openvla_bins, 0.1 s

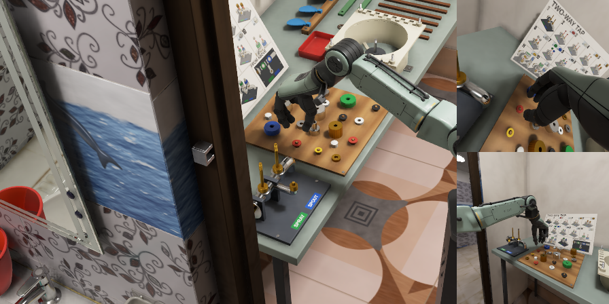R 172 -74 1906, 11 72 68, -82 -32 47, 29, tips 20 32 149, 31 80 150, 8 80 150, -13 48 80. Camera 1347, -10 -72 -68

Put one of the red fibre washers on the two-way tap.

128 134 132 128 125 125 64 128 128 128 128 128 128 128 128 128 128 128 128
